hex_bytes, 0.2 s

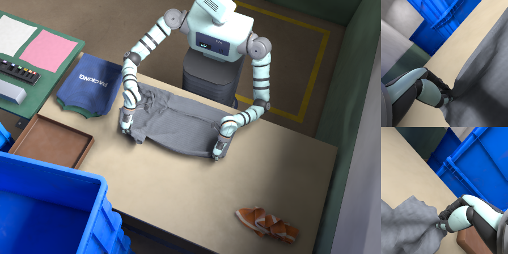R -232 1743 903, -1 100 -1, -38 -1 -93, 0, tips 12 30 105, 18 41 105, 5 42 106. L 213 1816 803, -3 100 -6, 37 7 93, 0, tips 12 -29 104, 18 -41 105, 2 -40 104. Base. Camera 2671, 4 88 47, 100 -5 0

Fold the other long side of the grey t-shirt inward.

80469772A7FB8037BFFFF8008008008008008008008008007FF8797B98397FF7FFFFF800800800800800800800800800800800800
